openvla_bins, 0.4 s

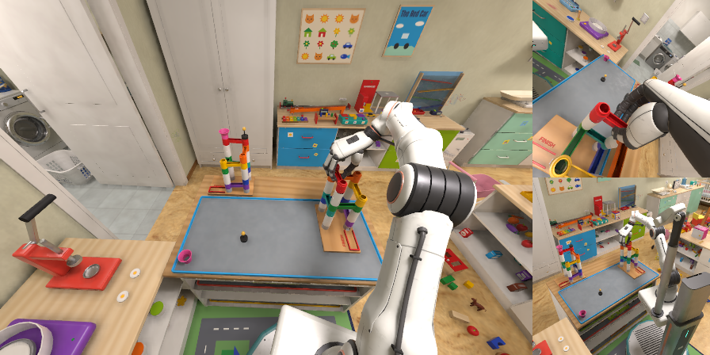R 308 -8 783, 0 73 68, -100 0 0, 17, tips 21 47 176, 33 86 178, 9 86 178, -15 61 79, -31 59 72. Base. Camera 1633, 0 -74 -68

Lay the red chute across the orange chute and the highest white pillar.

128 132 131 128 128 128 4 128 128 128 128 128 128 128 128 128 128 128 128 128 128 128 128 128 128
